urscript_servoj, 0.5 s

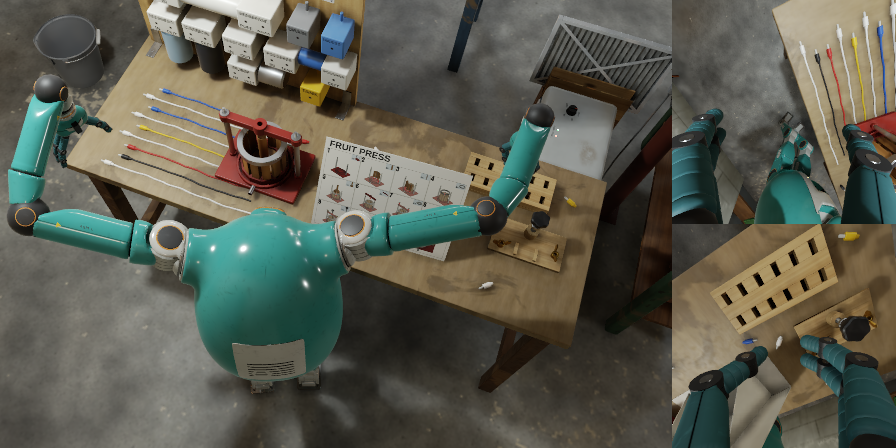R joints 96 119 -84 68 -74 98 -69, 279 -711 221, -2 -1 -100, -76 -65 2, 36, tips 0 -27 146, 12 26 146, -12 26 147. L joints 105 108 -62 98 -68 113 -30, 361 469 314, 1 0 -100, 64 -77 1, 126, tips 0 75 145, 12 -74 147, -12 -74 147. Torso joints 457. Base. Camera -621 -98 1771, 44 -5 -90, -7 -100 3
servoj([1.6770, 2.0767, -1.4626, 1.1893, -1.2988, 1.7132, -1.2035]) # right
rq_move(183) # right
set_thumb([0.000, -0.027, 0.146]) # right
set_index([0.012, 0.026, 0.146]) # right
set_middle([-0.012, 0.026, 0.147]) # right
servoj([1.8397, 1.8802, -1.0869, 1.7041, -1.1875, 1.9793, -0.5162]) # left
rq_move(0) # left
set_thumb([0.000, 0.075, 0.145]) # left
set_index([0.012, -0.074, 0.147]) # left
set_middle([-0.012, -0.074, 0.147]) # left
set_torso([0.457])
set_base([0.000, 0.000, 0.0000])

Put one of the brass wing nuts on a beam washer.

servoj([1.6171, 2.1482, -1.6518, 0.9578, -1.2083, 1.5913, -1.8173]) # right
set_middle([-0.012, 0.026, 0.146]) # right
set_base([0.000, 0.000, -0.0003])
